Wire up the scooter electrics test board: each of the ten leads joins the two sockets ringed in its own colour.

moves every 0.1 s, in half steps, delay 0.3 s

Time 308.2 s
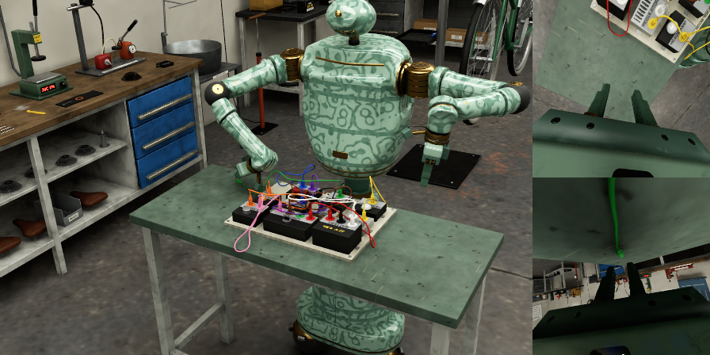C525 R465744771454557568417500444021e451663769 L608698648486599505530500595040e679647681

hold
R500508500499500498479
hold
hold
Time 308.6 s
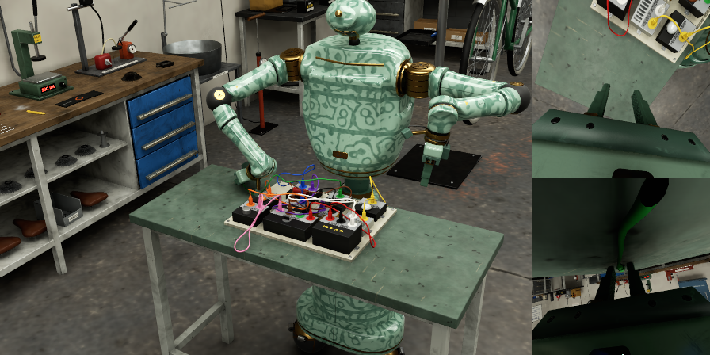C525 R465749771454557568417500444021e452667769 L608698648486599505530500595040e679647681

hold
hold
hold
hold
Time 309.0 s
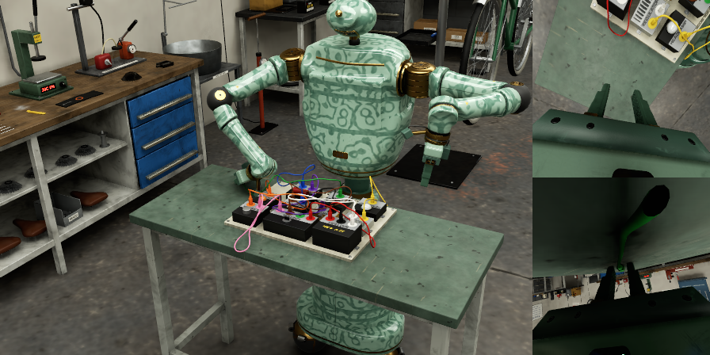C525 R465749771454556569417500444016e452667769 L608698648485599505530500595040e679647681

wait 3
R502492499
R503474493496498498500
R505454482495494489500e490456499
R510444467494488480500
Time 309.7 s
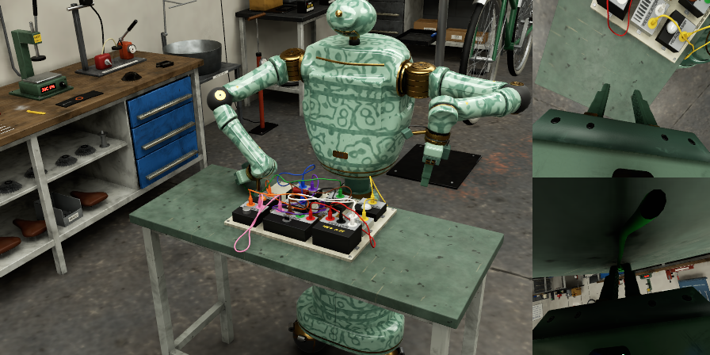C525 R465749771454556569417500444011e452667769 L608698648485599505530500595040e679647681

R514444455493482474500
R517446449491480472500
R516450444490480470500
R519454440490480470500
